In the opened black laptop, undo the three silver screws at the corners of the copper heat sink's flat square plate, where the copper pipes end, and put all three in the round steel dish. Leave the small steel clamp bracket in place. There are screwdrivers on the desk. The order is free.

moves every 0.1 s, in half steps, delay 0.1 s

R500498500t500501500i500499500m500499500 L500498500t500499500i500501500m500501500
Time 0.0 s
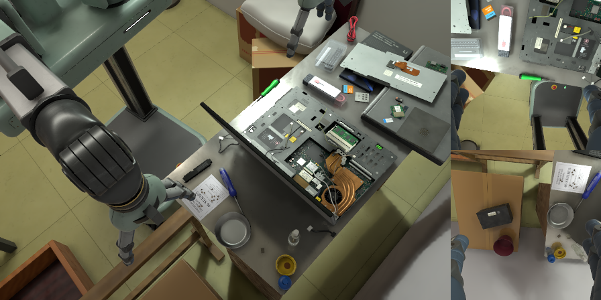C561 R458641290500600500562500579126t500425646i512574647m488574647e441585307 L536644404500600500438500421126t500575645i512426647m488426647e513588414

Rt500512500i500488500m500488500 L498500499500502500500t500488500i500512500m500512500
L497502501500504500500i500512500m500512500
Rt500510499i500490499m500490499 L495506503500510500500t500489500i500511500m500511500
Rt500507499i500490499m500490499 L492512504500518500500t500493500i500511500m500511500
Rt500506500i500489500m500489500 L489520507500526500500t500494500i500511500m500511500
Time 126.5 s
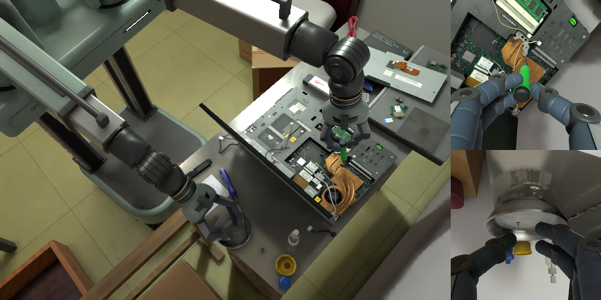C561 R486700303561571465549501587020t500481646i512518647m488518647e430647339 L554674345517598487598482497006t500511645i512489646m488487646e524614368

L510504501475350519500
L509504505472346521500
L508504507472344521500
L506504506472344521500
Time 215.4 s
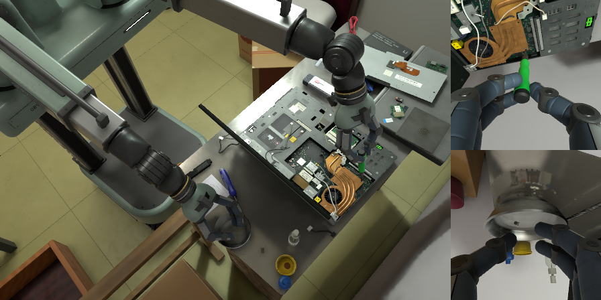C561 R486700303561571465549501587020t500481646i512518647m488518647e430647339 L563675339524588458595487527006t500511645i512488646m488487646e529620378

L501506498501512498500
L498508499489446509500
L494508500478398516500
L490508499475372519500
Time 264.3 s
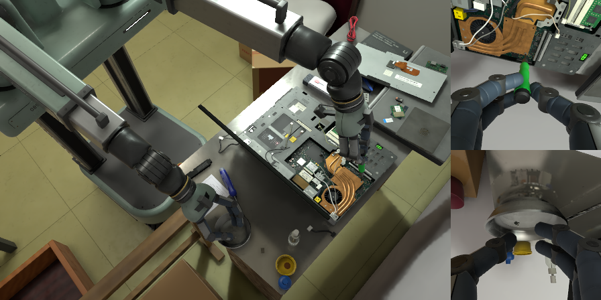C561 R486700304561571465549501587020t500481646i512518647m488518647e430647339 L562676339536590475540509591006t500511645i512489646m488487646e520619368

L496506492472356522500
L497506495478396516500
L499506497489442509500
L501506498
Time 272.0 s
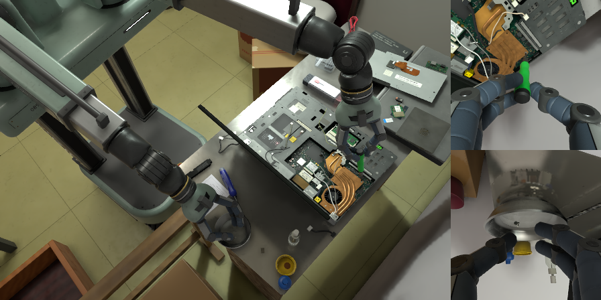C561 R486700303561571465549501587020t500481646i512518647m488518647e430647339 L562675339520591463598479503006t500511645i512489646m488487646e529619376

L504504495484410522500
L499506497477382524500
L496506499475368526500
L494506498474366523500
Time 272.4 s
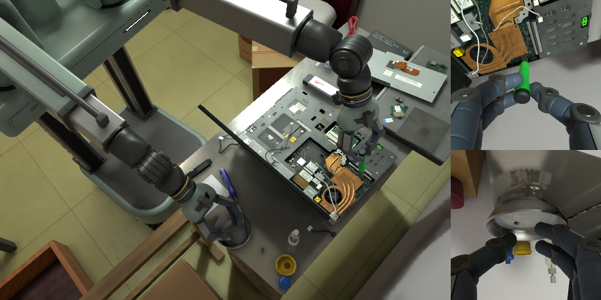C561 R486700304561571465549501587020t500481646i512518647m488518647e430647339 L563675339528590467583494556006t500511645i512489646m488487646e525619373

L495506496472364522500
L493506496472364521500
L494506494472364521500
L494506494472364521500
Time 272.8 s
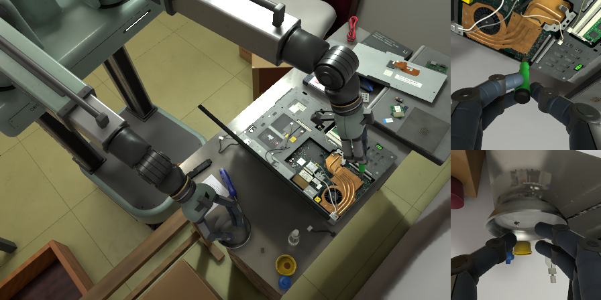C561 R486700304561571465549501587020t500481646i512518647m488518647e430647339 L562675339538590479522513597006t500511645i512489646m488487646e519619367

L496506494473372519500
L497506495479406512500
L501504498487446506500
hold
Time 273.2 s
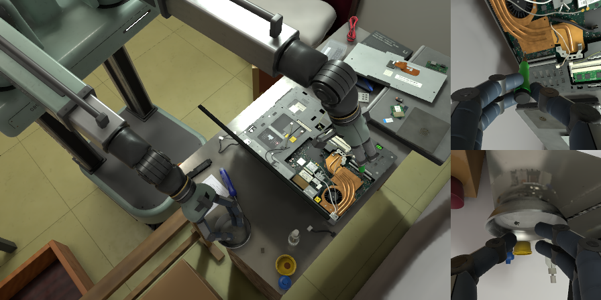C561 R486700303561571465549501587020t500481646i512518647m488518647e430647339 L561676339539592490465525590006t500511645i512489646m488487646e518618361

hold
hold
hold
L495504503494488498500
L492502506491486495500
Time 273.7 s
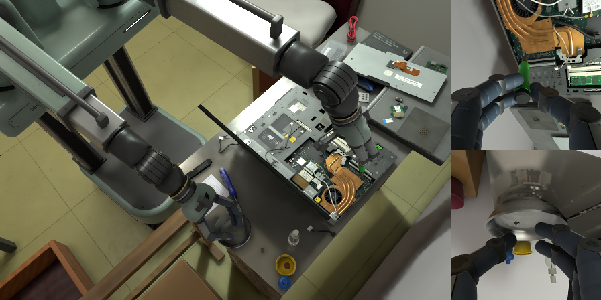C561 R486700303561571465549501587020t500481646i512518647m488518647e430647339 L561676339539592491462525589006t500511645i512489646m488487646e518618361

L491502508500524487500
L496502507515576480500
L499500508528620473500
L504500508535638471500
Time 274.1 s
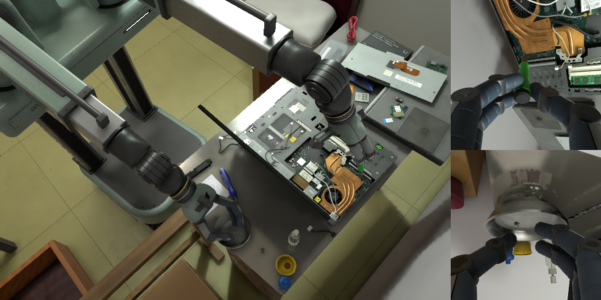C561 R486700303561571465549501587020t500481646i512518647m488518647e430647339 L560676340543589484482526595006t500511645i512489646m488487646e515620367

L506498506537644470500
L508498502537646470500
L508498501538646468500
L508498501537646470500
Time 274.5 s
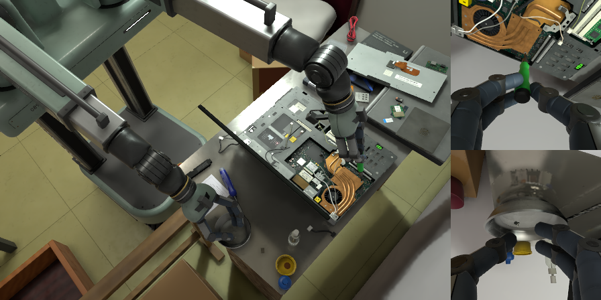C561 R486700303561571465549501587020t500481646i512518647m488518647e430647339 L561676340538587469560503580006t500511645i512489646m488487646e519621375

L509496499537646470500
L508496494536638474500
L509498492523588486500
L509502492510526501500
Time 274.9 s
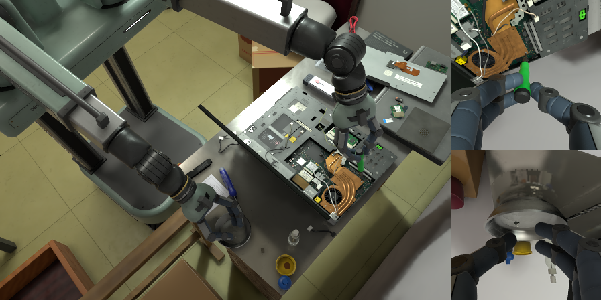C561 R486700303561571465549501587020t500481646i512518647m488518647e430647339 L562675339523590462597480511006t500511645i512489646m488487646e528619376

L506504496495456515500
L503504497484406522500
L499506497477376524500
L497506497473364525500
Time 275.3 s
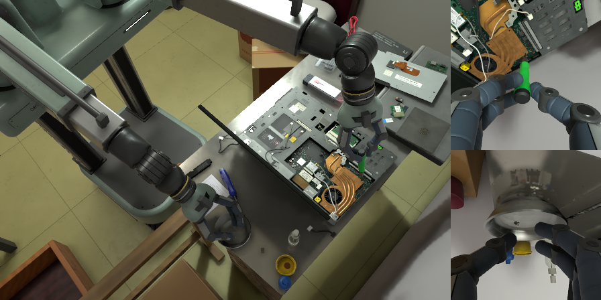C561 R486700304561571465549501587020t500481646i512518647m488518647e430647339 L563675339524591465594488532006t500511645i512489646m488487646e527619374

L494506498471360524500
L493506496471358524500
L493506496472358522500
L494506494472358522500
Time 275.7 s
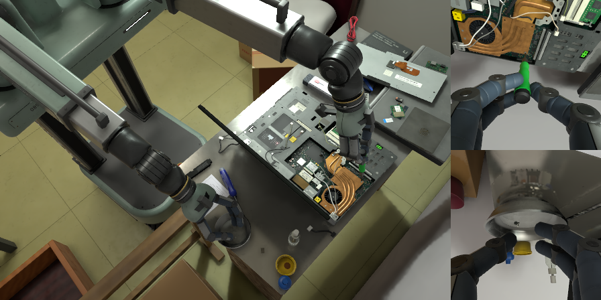C561 R486700304561571465549501587020t500481646i512518647m488518647e430647339 L562675339535590475544508589006t500511645i512489646m488487646e520619369

L496506494470358522500
L493506496469364519500
L492504499474400510500
L491502503483448501500
